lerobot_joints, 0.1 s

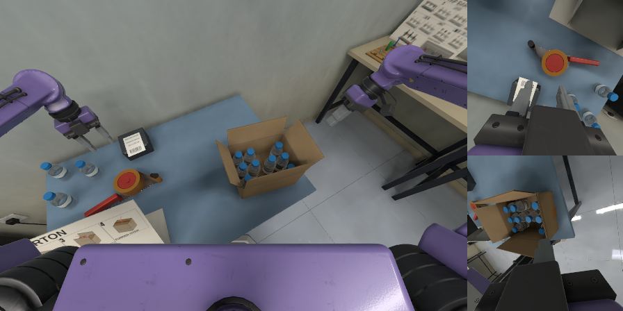R joints 130 54 31 82 -7 -89 13, 519 -335 293, -13 46 -88, 24 -85 -48, 0. L joints 115 78 58 92 -41 -108 -96, 455 456 252, -14 -13 -98, -62 79 -2, 49. Torso joints 839. Base. Head 0 60. Camera 116 0 758, 50 0 -87, 0 -100 0
{"right_j1.pos": 130.0, "right_j2.pos": 53.5, "right_j3.pos": 31.3, "right_j4.pos": 82.0, "right_j5.pos": -7.0, "right_j6.pos": -89.4, "right_j7.pos": 13.4, "right_grip.pos": 0, "left_j1.pos": 115.4, "left_j2.pos": 78.0, "left_j3.pos": 57.9, "left_j4.pos": 91.9, "left_j5.pos": -41.5, "left_j6.pos": -108.0, "left_j7.pos": -96.1, "left_grip.pos": 52, "t1.pos": 839.4, "forward.pos": 0.0, "left.pos": 0.0, "turn_left.pos": 0.0, "pan.pos": 0.0, "tilt.pos": 60.1}

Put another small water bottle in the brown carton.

{"right_j1.pos": 130.0, "right_j2.pos": 53.5, "right_j3.pos": 31.2, "right_j4.pos": 82.0, "right_j5.pos": -7.0, "right_j6.pos": -89.4, "right_j7.pos": 13.4, "right_grip.pos": 0, "left_j1.pos": 109.0, "left_j2.pos": 76.5, "left_j3.pos": 55.5, "left_j4.pos": 75.5, "left_j5.pos": -41.5, "left_j6.pos": -103.4, "left_j7.pos": -112.8, "left_grip.pos": 52, "t1.pos": 839.4, "forward.pos": 0.0, "left.pos": 0.0, "turn_left.pos": 0.0, "pan.pos": 0.0, "tilt.pos": 60.1}
